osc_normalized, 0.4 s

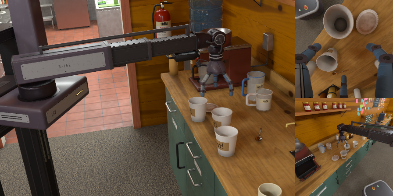R 666 451 160, 0 -1 -100, 73 68 0, 126, tips 0 -71 146, 61 35 147, -62 35 146. Camera 945 -1106 837, -34 85 -40, 94 34 -8

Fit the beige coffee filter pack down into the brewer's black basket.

[-0.248, 0.507, 0.000, -0.007, -0.003, -0.237, -0.77, 0.000, 0.000, 0.000, 0.000, 0.000, 0.000, 0.000, 0.000, 0.000]
